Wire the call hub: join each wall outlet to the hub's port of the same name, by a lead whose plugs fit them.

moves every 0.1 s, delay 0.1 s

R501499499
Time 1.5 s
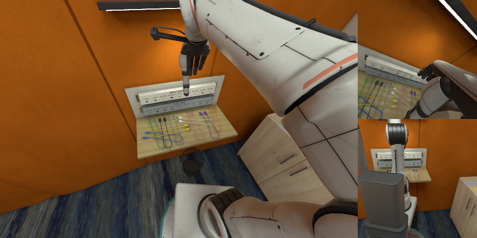C548 R509572374499600499507501600136t521485675i530648677m506649678r482650673l460647646e546532245

B499502505
B496506518
B492511535
R499500499 B489516551
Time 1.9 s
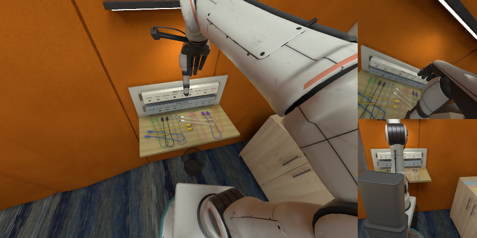C548 R509572374499600499507501600136t521485675i530648677m506649678r482650673l460647646e546532245

B486519560
B485520565
B486520564
B488517557
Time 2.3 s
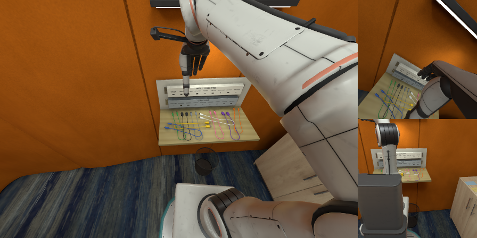C548 R509572374500600499507501600136t521485675i530648677m506649678r482650673l460647646e547532246

B490514546
B493509529
B497504513
hold
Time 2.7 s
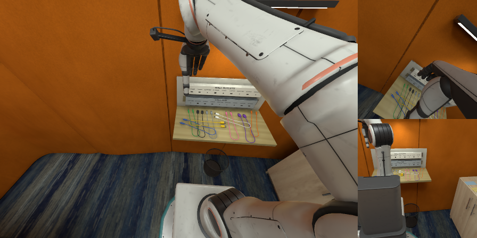C548 R510572374500600499507500600136t521484675i530648677m506649678r482650673l460647646e546532245

hold
hold
hold
hold
hold
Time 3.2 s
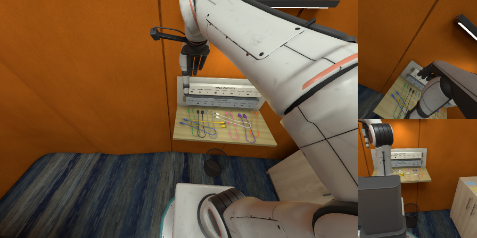C548 R509572374500600499507501600136t521484675i530648677m506649678r482650673l460647646e546532245

R501501500
R501506499e500506500
R501513499e500514500
R501519499e500520500
R501524500e500521500
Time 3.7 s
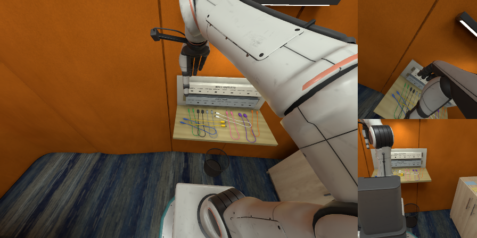C548 R509572374500600499507501600136t521484675i530648677m506649678r482650673l460647646e546533245

R501525500e500521499
R500522499e500520500
R500519499e500520500
R501518500e500520500
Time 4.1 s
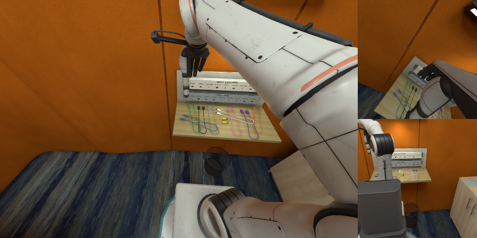C548 R509574374500600499507501600136t521484675i530648677m506649678r482650673l460647646e546532245

R501519500e500520500
R501519499e500520500
R501519499e500520500
R501519500e500520500
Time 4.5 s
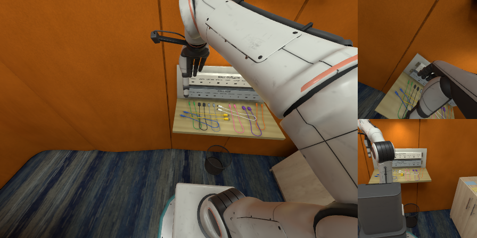C548 R509574374500600499507501600136t521484675i530648677m506649678r482650673l460647646e546532245

R501520500e500520500
R500519499e500520500
R500516499e500521501
R501509500e499517502
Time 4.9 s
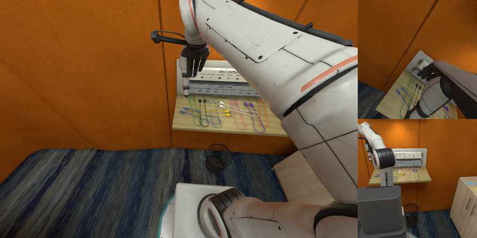C548 R509574374500600499507501600136t521484675i530648677m506649678r482650673l460647646e546532245

hold
hold
hold
hold
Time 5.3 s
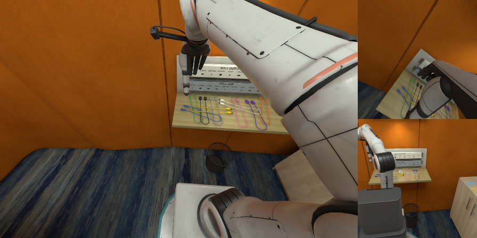C548 R509571374499600499507501600136t521484675i530648677m506649678r482650673l460647646e546532245

hold
hold
Ri498500500m500486500r500495501
Ri495500500m500451489r500467498l501482507
Ri493500499m502424457r502420471l506440504
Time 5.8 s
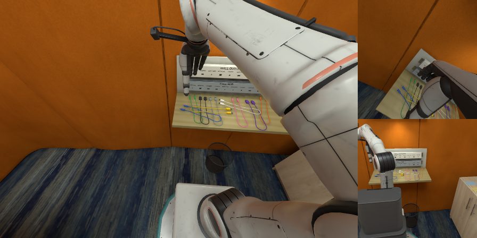C548 R509572374500600499507501600136t521485675i529648677m506638678r482645673l460646646e546532245

Ri494500499m503436437r503420436l510414471
Rm504469450r502453431l507435437
Rm501493478r502489457l503475441
Rm500498491l500501472
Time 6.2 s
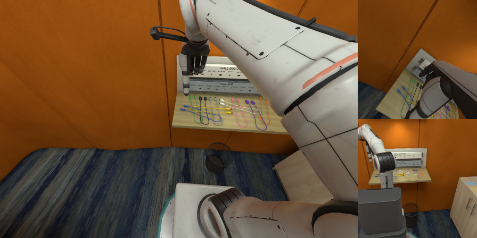C548 R510572374500600499507501600100t521484675i522648676m509562613r485556604l469553603e546532245

Rm500500493r500501495l501501494
R502500499500501500500t500502501i500491502m500500495r500501497l501501496
R511501501501506501500t500507501i500485502
R522503503502512502500t500512501i500483501r500500499
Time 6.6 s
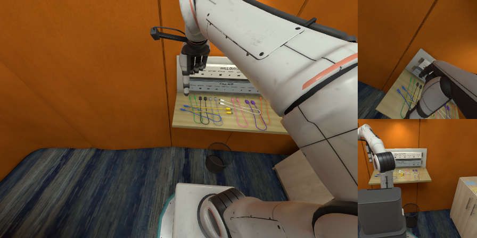C548 R510572374499600500509500600096t522485676i522642677m509562606r486557594l470555586e546532245

R529504504502515502500t500513501i500487500
R530503504502516501500i500488500
R531503504502517501500i500487500
R531503504502518502500t500503498i500487498
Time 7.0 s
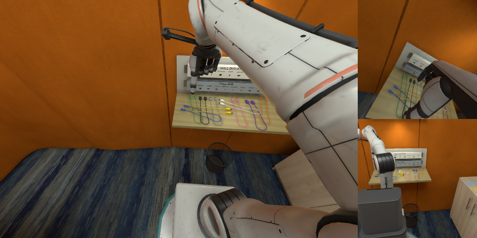C548 R520573376497600503528498596072t522500678i522625678m509562606r486557594l470556585e546532243

R531503505502518502500t500509499i500488490
R531503505502517501500t499511500i501487482
R531504505502517500500t500513500i500496491
R530504504502517501500t500512499i501497492
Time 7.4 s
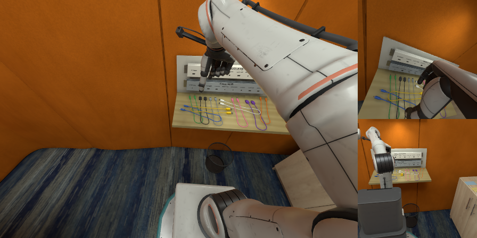C548 R535575378494600507555497583052t521510677i522603663m509562606r486557594l470556585e544532243

R530504504501517501500t500511495
R531504504501517501500t500510490
R530504505502518501500t501510482
R530504505502518501500t501515492i501494498m500500498r500500499l500500499
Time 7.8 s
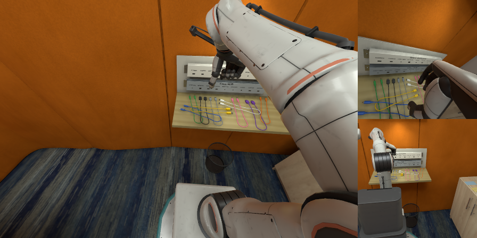C548 R549577380494599511575498566035t522526669i523602659m509562606r486557594l470556585e543532245

R530503505502517501500t500498503i500501500m501500500r500500501l500499500
R530503504502517501500t500498499m500500501r500500501
R530504504502517501500t500497493i499503501m500500501
R529504504502517501500
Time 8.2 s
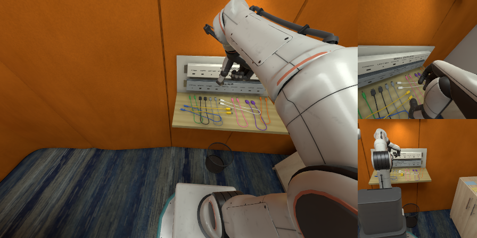C548 R561578383494599516590498544031t523530663i523602658m509562606r486557594l470555585e542531250

R530504505502517501500
R530503505501517501500
R527503504501516501500
R522503503501514500500
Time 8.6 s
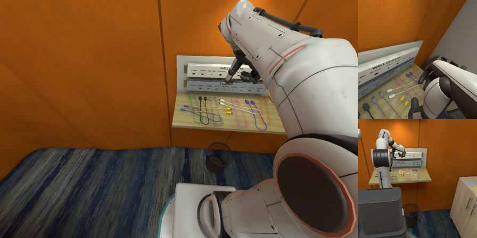C548 R573580385496598519597500523030t523531657i523602659m509562606r486557594l470555585e541531257

R514501502501508500500
hold
hold
R499500499
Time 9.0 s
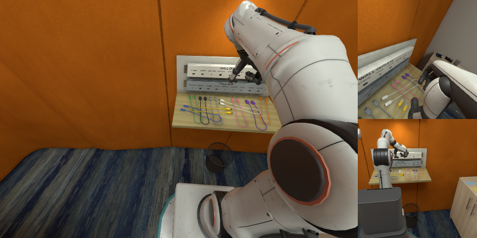C548 R580581386497598521599501510030t523531657i523602659m509562606r486557594l470555585e541531261

R499501499t501502498i501498498
R497507497500494499500t501508498i501493498
R495514494499486498500t502512498i502489499
R493517492499482498500t501509499i501489500
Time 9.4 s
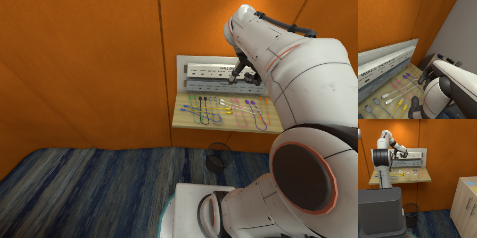C548 R578583385497598520599499517023t524536655i524597657m509562606r486557594l470555585e541531259

R493517491499482498500i501490500
R493518492500483498500t500507500
R492518492500482498500t500503500i500499499
R492518492499482499500t500502498i501493497m500500498r500500498l501501499
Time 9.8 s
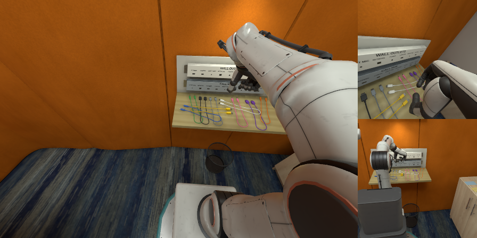C548 R575591382495598518590497543007t524545655i525586657m509562605r486557594l470555585e540531250

R493517492499483499500t500498500i500498500m499500500r500500499l501500500
R493518492500483498500t500503501m500500501
R493518492500482498500t501511496i501492496m500500499r500500498l500500499
R492518492499482499500t500502500i500501500m500500501r500500501l500500501
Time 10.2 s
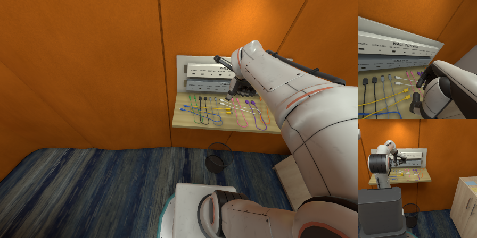C548 R572598379494599515578495562006t524546655i525584657m509562605r486557593l470555584e539532242

R492518493499482499500t500499501r500500501l500500501
R492517493499483498500
R493518492499483498500
R492518492499482499500
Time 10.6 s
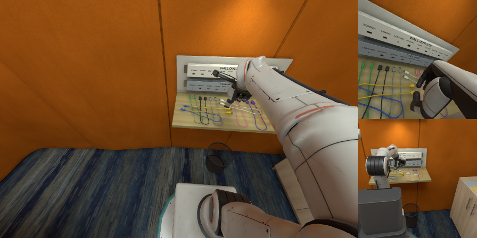C548 R569606376493599511558495581003t525549655i526585656m509562606r486557594l470555585e537533238

R492518493499482499500
R493518493500483499500
R493518493500483499500
R492518492499482499500
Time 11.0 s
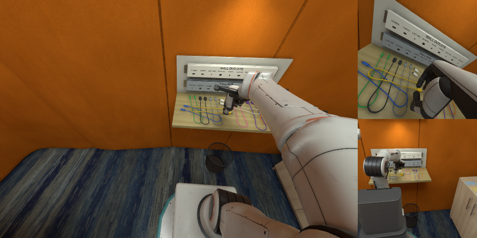C548 R565615372494599508531494595003t525549655i526585656m509562606r486557594l470555585e535534236

R492518493499482499500
R492518493499483499500
R492518492499483499500
R492518493499483499500
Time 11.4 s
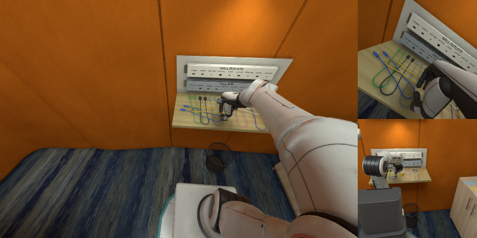C548 R562622370495600505508495600003t525549655i526585656m509562606r486557594l470555585e534533238

R493516494499484499500
R495510496499490500500
R498503498
hold
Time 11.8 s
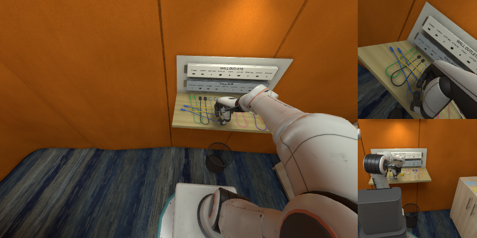C548 R559629367496600503486496599003t525549655i526585656m509562606r486557594l470555585e535533242

R501499500500500500500
R501500500500499500500
R502505498500497500500
R503511496500495501500
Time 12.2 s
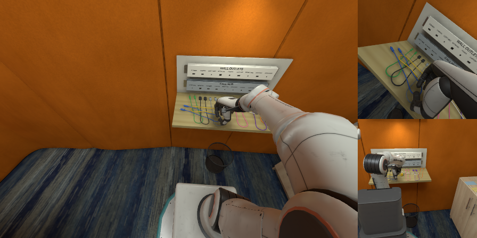C548 R559629367496600503485496599003t525549655i526585656m509562606r486557594l470555585e535533242

R502513496500496501500
R502511498
R501506499
hold
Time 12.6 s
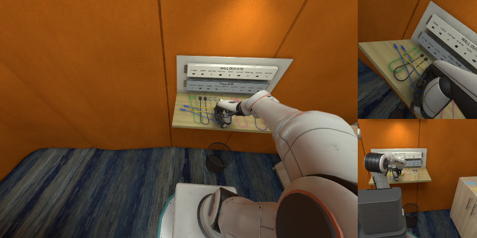C548 R560634366495600503480496598003t525549655i526585656m509562606r486557594l470555585e535532245

hold
Rt500503500i500498500
Rt500506500i500495500
hold
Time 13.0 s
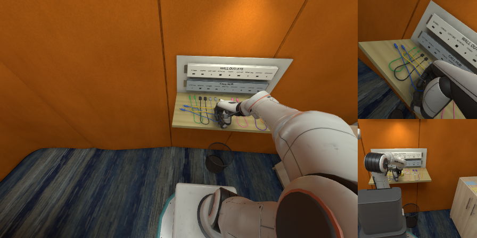C548 R560634366495600503480496598001t525551655i526584657m509562606r486557594l470555585e535532245

Rt500504500i501495500
Rt500503500i501495500
Rt500503500i501495500
Rt500504500i500495500
